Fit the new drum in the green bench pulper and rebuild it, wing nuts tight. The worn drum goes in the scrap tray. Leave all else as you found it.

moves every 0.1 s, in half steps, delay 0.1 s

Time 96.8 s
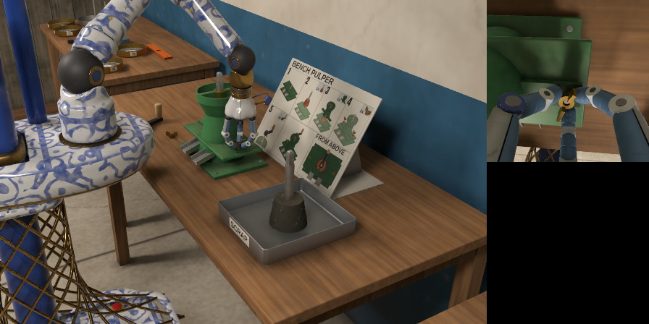C528 R496675608497600506499506400017t500483647i513508646m485510647e441561630

R498472487t500487500i513507501m486507500
R497466471i511506501m490505500
R500470460m495503500e499486485
R500484453
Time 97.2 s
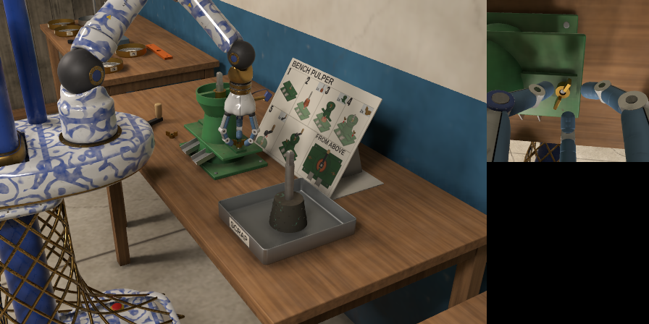C528 R495671606497600506499506400041t500471647i524514647m474515647e439558628

R500500451
R500520464
R499534480
R492528493
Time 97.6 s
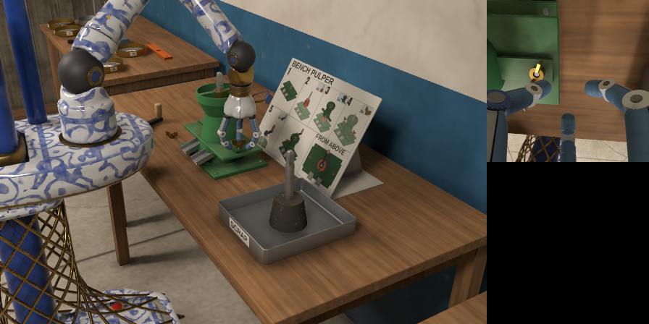C528 R495671596497600506499506400045t500470647i526515647m474516647e443557625

R485514501
R475504517
R471502532
R486500544
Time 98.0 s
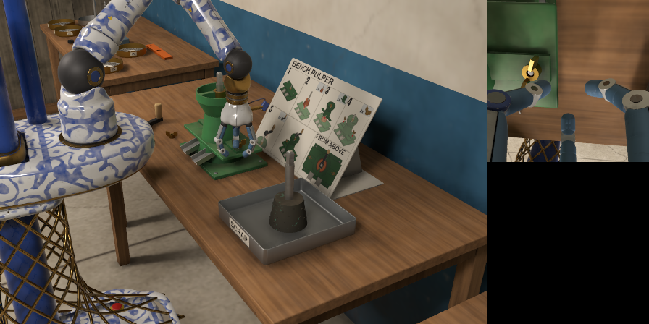C528 R492675597497600506499506400045t500470647i526515647m474516647e443558625

R510500548
R534502536e505522521
R546502514t500496501e519528511
R547500487
